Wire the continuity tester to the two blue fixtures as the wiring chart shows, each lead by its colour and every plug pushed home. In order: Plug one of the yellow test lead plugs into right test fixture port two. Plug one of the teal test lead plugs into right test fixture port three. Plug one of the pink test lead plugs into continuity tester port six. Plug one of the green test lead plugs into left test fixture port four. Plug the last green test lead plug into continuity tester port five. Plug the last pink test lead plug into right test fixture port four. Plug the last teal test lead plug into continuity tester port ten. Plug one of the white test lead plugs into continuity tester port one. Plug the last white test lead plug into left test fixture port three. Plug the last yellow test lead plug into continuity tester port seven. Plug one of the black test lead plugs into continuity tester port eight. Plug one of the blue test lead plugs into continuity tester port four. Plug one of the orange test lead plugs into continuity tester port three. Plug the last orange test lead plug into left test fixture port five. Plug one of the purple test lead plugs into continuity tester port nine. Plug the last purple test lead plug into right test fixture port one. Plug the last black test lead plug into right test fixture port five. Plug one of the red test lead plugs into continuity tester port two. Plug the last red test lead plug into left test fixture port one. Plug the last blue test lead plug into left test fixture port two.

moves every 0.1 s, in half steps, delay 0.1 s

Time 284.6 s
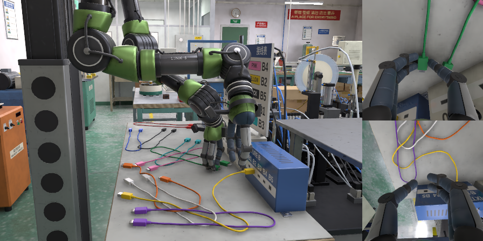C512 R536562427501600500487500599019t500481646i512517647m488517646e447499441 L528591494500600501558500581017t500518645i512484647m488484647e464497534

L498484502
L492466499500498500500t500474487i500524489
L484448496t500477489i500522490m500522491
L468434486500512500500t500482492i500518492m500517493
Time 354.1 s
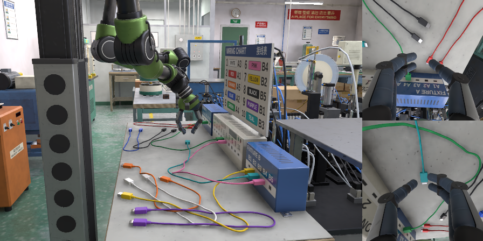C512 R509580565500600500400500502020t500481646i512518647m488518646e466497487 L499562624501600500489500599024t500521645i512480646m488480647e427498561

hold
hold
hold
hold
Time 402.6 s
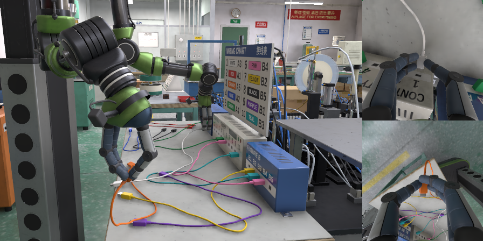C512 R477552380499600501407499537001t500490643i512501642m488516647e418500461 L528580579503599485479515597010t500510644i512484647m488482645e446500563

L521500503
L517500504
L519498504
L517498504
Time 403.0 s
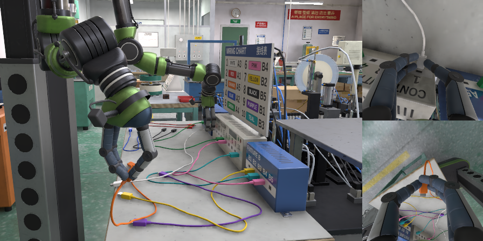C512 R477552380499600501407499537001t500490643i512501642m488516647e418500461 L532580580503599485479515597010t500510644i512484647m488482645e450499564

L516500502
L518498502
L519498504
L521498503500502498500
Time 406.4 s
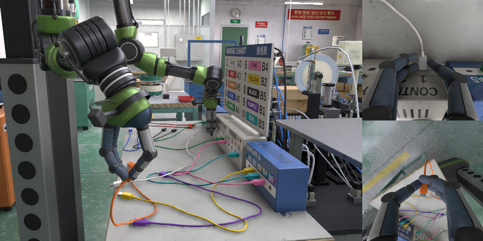C512 R477552380499600501407499537001t500490643i512501641m488516647e418500461 L533580578501600501494499600018t500519645i512482646m488485647e451499562

Li500500501m500501499
Lt500489496i500509497m500508496
Lt500478490i500518493m500517492
Lt500473485i500522490m500523489
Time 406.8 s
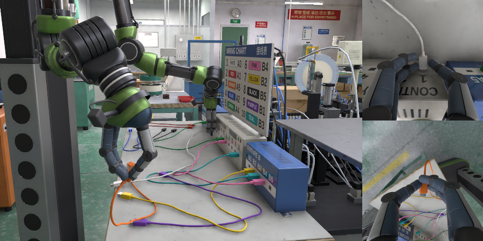C512 R477552380499600501407499537001t500490643i512501641m488516647e418500461 L533580578501600501494499600013t500516644i512484646m488487646e451499562

Lt500475487
Lm500523489
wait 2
L502498500
L508498501
L512498502
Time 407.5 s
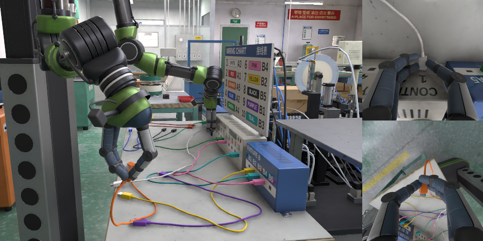C512 R477552380499600501407499537001t500490643i512501641m488516647e418500461 L533581578501600500494500600011t500514643i512485645m488488646e451499562

L516498502
L520498501
L521498503
L523498503
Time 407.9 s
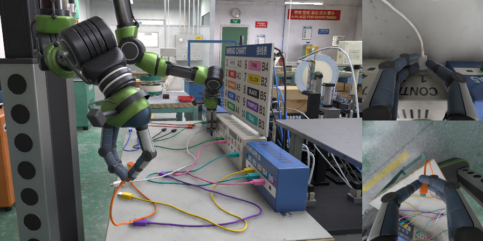C512 R477552380499600501407499537001t500490643i512501641m488516647e418500461 L533581579500600500494499600011t500514643i512485645m488488646e452499562

L523498503
L523498503
L523496503
L520498501
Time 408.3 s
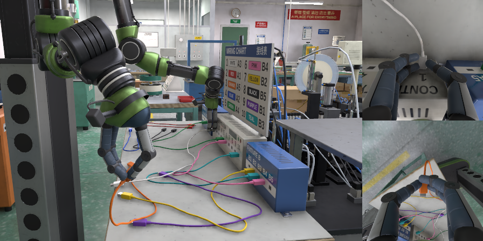C512 R477552380499600501407499537001t500490643i512501641m488516647e418500461 L534581579500600500494500600011t500514643i512485645m488488646e454499562

L520496501
L522496501
hold
L525496503
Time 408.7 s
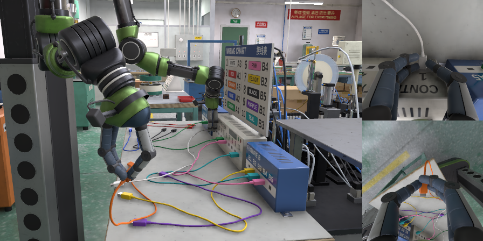C512 R477552380499600501407499537001t500490643i512501641m488516647e418500461 L534581579500600501494499600011t500514643i512485645m488488646e454499562

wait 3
L512496500t500481491i500515494m500517493
L502496500t500494497i500505498m500506498
L500498498t500501500i500499500m500499500
L500496498
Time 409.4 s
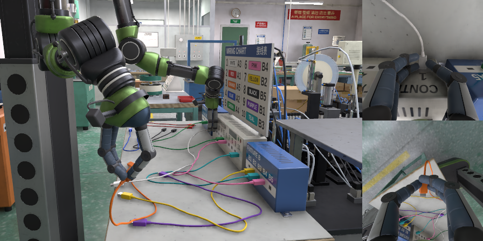C512 R477552380499600501407499537001t500490643i512501641m488516647e418500461 L534580579500600501494499600011t500515643i512485645m488487646e453499562

L500492498
L500484500
L500474500
L498462500
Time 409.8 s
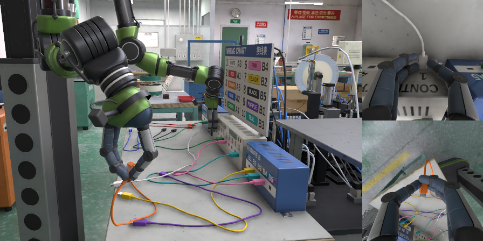C512 R477552380499600501407499537001t500490643i512501641m488516647e418500461 L534580579501600501494499600015t500517644i512484645m488486646e452499562

L496456499t500498500i500501500
L490452497t500498500m500501500
L476456487497494496500
L462460473497486490500t500501500m500497500
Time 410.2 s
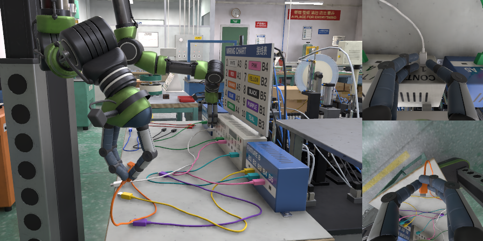C512 R477552380499600501407499537001t500490643i512501641m488516647e418500461 L534574578501600501494499600012t500515643i512484645m488486646e450499562

L442466447494464483500t500503501i500499501m500496500
L425470423489444477500t500504502i500498501
L406476400483428476500i500498501
L393482381479420477500t500502501
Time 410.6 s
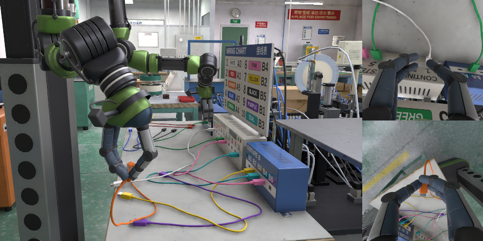C512 R477552380499600501407499537001t500490643i512501641m488516647e418500461 L527568571509600498478503598016t500516644i512484646m488483646e440500562

L389492368475420479500i500499500m500499500
L388502362472422484500t500501500i500499500
L394512361470424490500
L402520362471424494500
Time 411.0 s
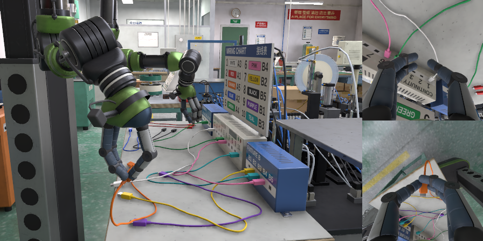C512 R477552380499600501407499537001t500490643i512501641m488516647e418500461 L511566551524597494441520579019t500518645i512482646m488482646e426499566

L413526365474422500500
L419532366476420503500
L425532367481418507500
L429532364483414510500
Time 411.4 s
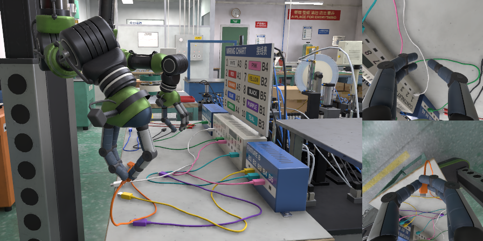C512 R477552380499600501407499537001t500490643i512501641m488516647e418500461 L497570529531595492416531544020t500519645i512482646m488482646e423498572

L427530361486410514500
L424526359488404516500
L420520359488402516500
L417514362490398517500
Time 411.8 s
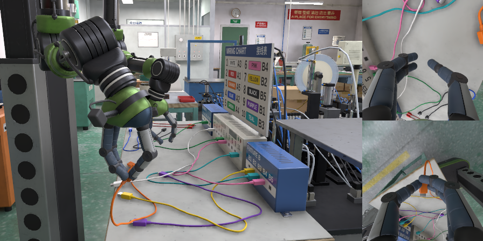C512 R477552380499600501407499537001t500490643i512501641m488516647e418500461 L486574507529596500404529497020t500519645i512482646m488482646e430499571

L416510370488396518500
L417506380488396518500
L425504391488396516500
L432502400486396516500
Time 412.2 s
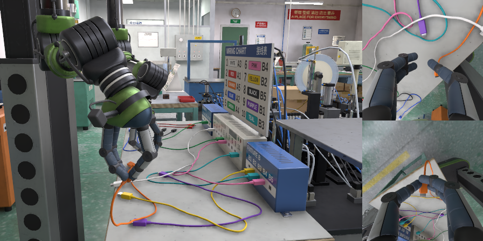C512 R477552380499600501407499537001t500490643i512501641m488516647e418500461 L473576487518598510419521445020t500519645i512482646m488482646e436500565

L441504407484396514500
L450504412482398513500
L454506417480402513500
L457508425480412513500
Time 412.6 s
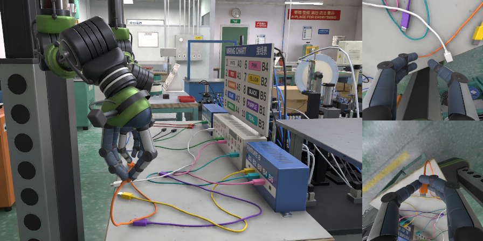C512 R477552380499600501407499537001t500490643i512501641m488516647e418500461 L463577472505599510460512409020t500519645i512482646m488482646e438500561

L464516440481432509500
L474522457486452502500
L485520476492472499500
L490512489
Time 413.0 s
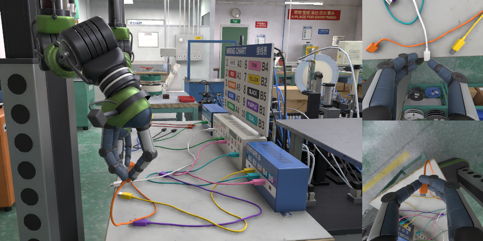C512 R477552380499600501407499537001t500490643i512501641m488516647e418500461 L458580461498600502500502400020t500519645i512482646m488482646e439500559

hold
L498502500
hold
hold
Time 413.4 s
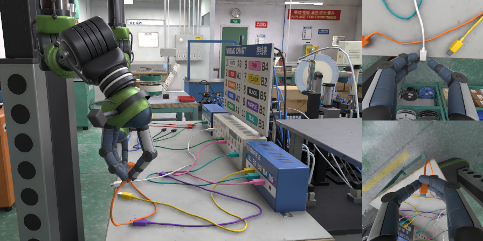C512 R477552380499600501407499537001t500490643i512501641m488516647e418500461 L457581460498600500506500400020t500519645i512482646m488482646e439500558

L500518500500494498500t500504500i500496500m500496500
L500536500499490496500
L498546500
L498546502
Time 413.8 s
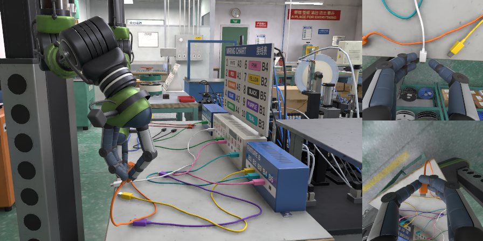C512 R477552380499600501407499537001t500490643i512501641m488516647e418500461 L457585459499600500510500400026t500522645i512479646m488479646e439500556

L498540502
L498530502
L498518502
hold
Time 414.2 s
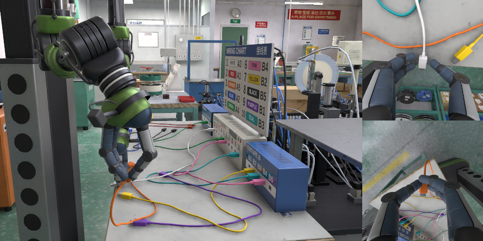C512 R477552380499600501407499537001t500490643i512501641m488516647e418500461 L457590459500600500511500401027t500523645i512478646m488478646e440500554

hold
hold
Lt500497500i500504500m500504500
L498500502500502500500
Lt500496500i500504500m500504500
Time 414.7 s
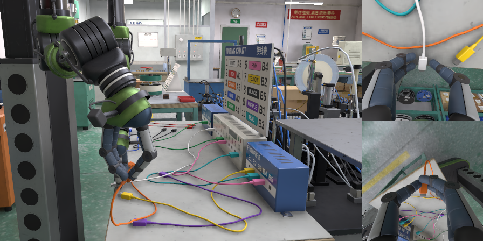C512 R477552380499600501407499537001t500490643i512501641m488516647e418500461 L457591459500600500511500401025t500522645i512479646m488480646e440500554

Lt500496500i500504500m500504500
Li500504500m500504500
Lt500496500i500504500m500504500
Li500504500m500504500
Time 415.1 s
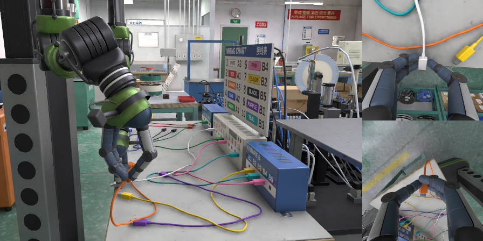C512 R477552380499600501407499537001t500490643i512501641m488516647e418500461 L457591459500600500510500400016t500518645i512484646m488484646e440500554

Lt500501500i500505500m500504500
L498494502t500496499i500504499m500503499
L498486502t500484493i500512495m500511495
L498466500t500473486i500518491m500518491
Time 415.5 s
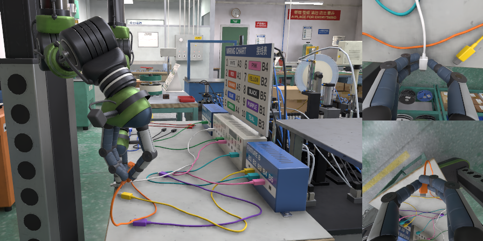C512 R477552380499600501407499537001t500490643i512501641m488516647e418500461 L457591460500600500510500400013t500517645i512486647m488487646e440500554

L498448500t500472485i500521490m500521490
L498430502i500522490
L499422504i500522489m500522490
L502432512500508502500
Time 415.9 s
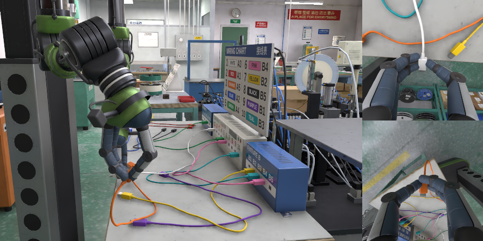C512 R477552380499600501407499537001t500490643i512501641m488516647e418500461 L457583459500600500510500400010t500514644i512486646m488487646e439500557

L505452524501518504500
Rt500514494i500495498 L514472545506536501500
L524484561511556494500
L527492581515574490500
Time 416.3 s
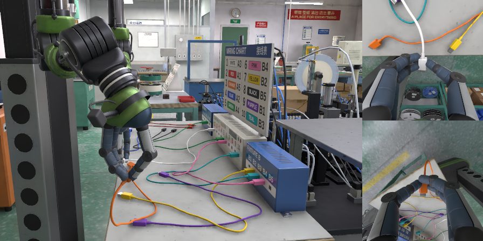C512 R477552380499600501407499537001t500490643i512501642m488516647e418500461 L459575465500600503494503400010t500514644i512486646m488487646e438500563

Rt500515493i500495497m500480492 L527494595515588490500
L530494605515596488500
L536494614513600488500
L547496625510600486500
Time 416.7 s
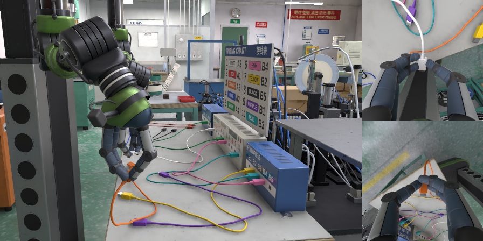C512 R477552380499600501407499537001t500490643i512500641m488516647e418500461 L463574479508599508453511412010t500514644i512486646m488487646e436500568

L557496638508598487500
L563496649508594487500
L566496657508588487500
L565494663511580488500
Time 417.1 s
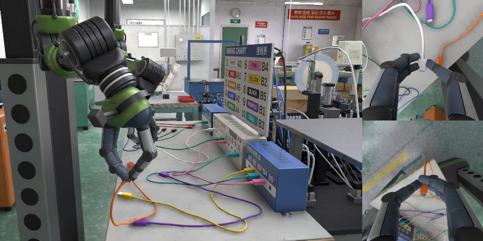C512 R477552380499600501407499537001t500490643i512500641m488516647e418500461 L473574501520598505416519449010t500514644i512486646m488487646e429499576

L561492667513574490500
L555490670513566492500
L551486671515560494500
L550482671516556496500
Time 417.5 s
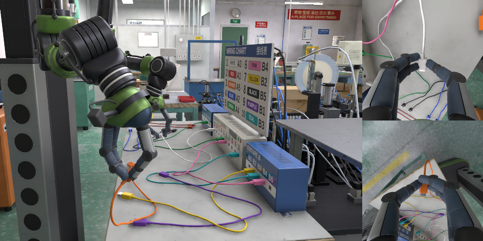C512 R477552380499600501407499537001t500490643i512500641m488516647e418500461 L484572526526597499404526487010t500514644i512486646m488487646e418497578

L550478671516552498500
L550476673518550500500
L552474673520548499500t500475487i500523488m500522489
L554476672522548499500
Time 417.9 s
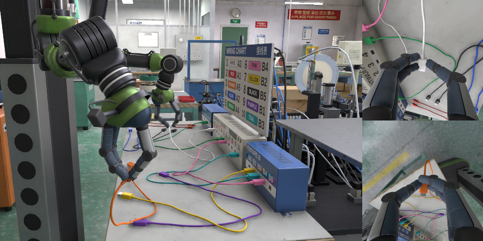C512 R477552380499600501407499537001t500490643i512500641m488516647e418500461 L492569553527596497405527517010t500514644i512486646m488487646e410496569

L556478672522550499500
L560482672522556499500
L560486673524562501500
L562496673525574503500
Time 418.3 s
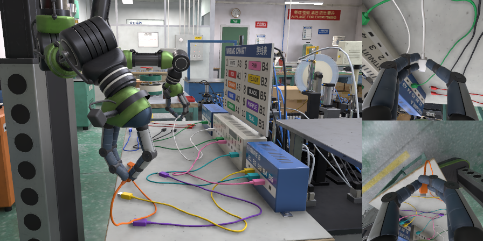C512 R477552380499600501407499537001t500490643i512500641m488516647e418500461 L501566579528596498415525545010t500514644i512486646m488487646e415497560

L563504669525584505500
L564516657523592507500
L560526643521596509500
L545534625518592512500
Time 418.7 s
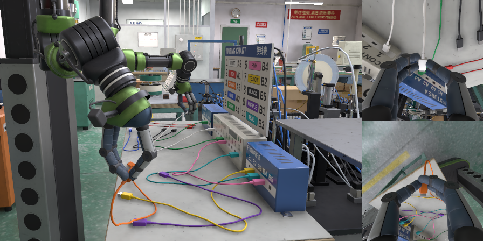C512 R477552380499600501407499537001t500490643i512500641m488516647e418500461 L511567604524597496443518581010t500514644i512486646m488487646e427499558

L531540609516584512500
L517544582514566510500
L510544559509546507500
L505532536506526503500
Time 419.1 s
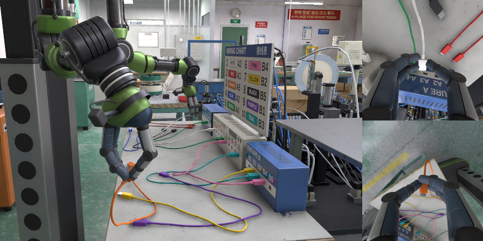C512 R477552380499600501407499537001t500490643i512500641m488516647e418500461 L516574620515599493482509598010t500514644i512486646m488487646e438500562

hold
L501506508
hold
hold
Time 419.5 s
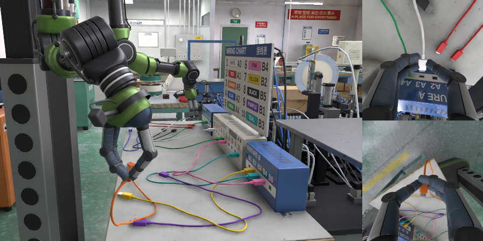C512 R477552380499600501407499537001t500490643i512500641m488516647e418500461 L517577623514599494490507599010t500514644i512486646m488487646e440500564

hold
L504502501500502500500
L512510502496504499500
L519514505494508499500
L523518507492508499500
L525516507494508499500
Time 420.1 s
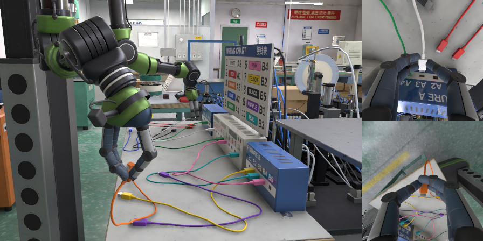C512 R477552380499600501407499537001t500490643i512500641m488516647e418500461 L518579624514599492492509599010t500514644i512486646m488487646e442500565

L525512507
L521508503
L521502503
Rt500516492i500496498m500479491 L518500502
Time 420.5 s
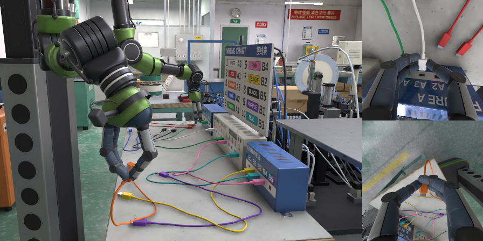C512 R477552380499600501407499537001t500490643i512500641m488516647e418500461 L523581625514598489495511599010t500514644i512486646m488487646e446500568

L518498502
L516498502t500476488
L516498502
L516498502
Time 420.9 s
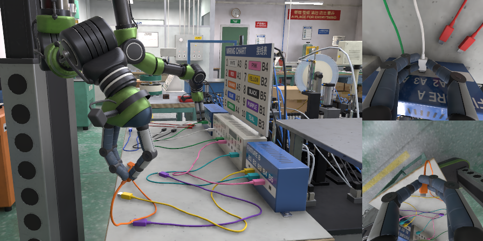C512 R477552380499600501407499537001t500490643i512501641m488516647e418500461 L526581625514598489495511599010t500514644i512486646m488487646e449499569

L519498504
L519498504
L519498504
L519498504500500498500
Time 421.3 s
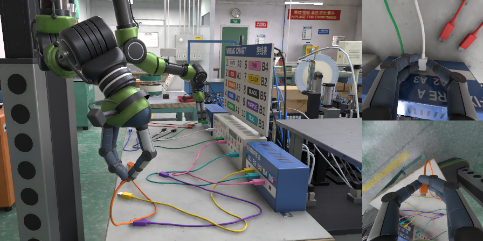C512 R477552380499600501407499537001t500490643i512501641m488516647e418500461 L527581625513599489495512599010t500514644i512486646m488487646e450499570

L519498504
L521498503
L521498503
L517498504
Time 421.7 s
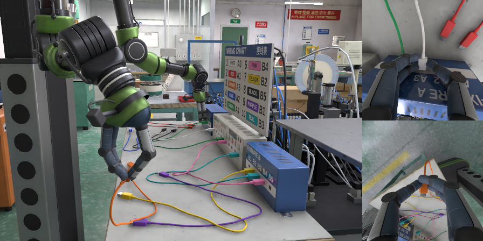C512 R477552380499600501407499537001t500490643i512501641m488516647e418500461 L528581625513599489495512599010t500514644i512486646m488487646e451499571

L519498504
L521498505
Lt500474486i500522490m500521490
hold
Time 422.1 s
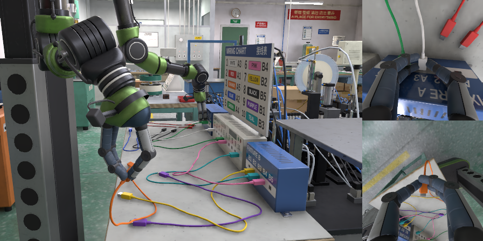C512 R477552380499600501407499537001t500490643i512501641m488516647e418500461 L528581625513599489495512599010t500514644i512486646m488487646e452499571

hold
L508498503t500486494i500512495m500511495
L500498502t500501500i500501500m500501500
L498498502t500502500i500499500m500499500
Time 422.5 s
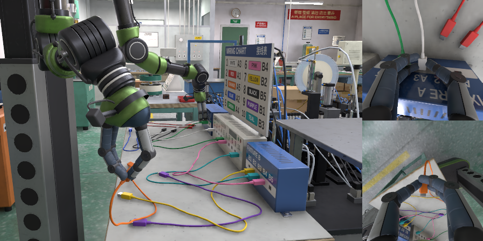C512 R477552380499600501407499537001t500490643i512501641m488516647e418500461 L528581625513599489495512599011t500514643i512485646m488487646e452499571

Lm500499500
L498492500
L498486500
L498474500
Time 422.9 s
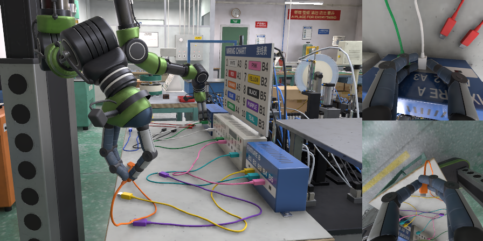C512 R477552380499600501407499537001t500490643i512501641m488516647e418500461 L528581625514598489496512599015t500516644i512483647m488485646e451499570

L496464501i500501499
L492456499
L487454496t500499500m500501499
L477454483500496502500i500498500m500499499
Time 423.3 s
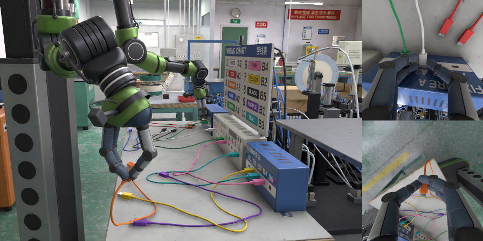C512 R477552380499600501407499537001t500490643i512501641m488516647e418500461 L528576625514598489495512599014t500516644i512484646m488485646e449499570

L467458462502490502500t500501501m500498500
L454462428502476502500t500503502m500497501
L443466393500460502500
L433472362498448502500t500502501
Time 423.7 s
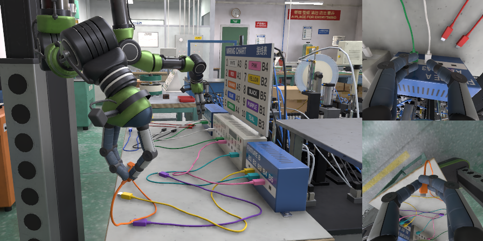C512 R477552380499600501407499537001t500490643i512501641m488516647e418500461 L524569620514599491490511599016t500517644i512483646m488483646e443500565

L426478345494444503500
L427486334490444501500t500501500
L430492330488446502500
L434500327486450500500
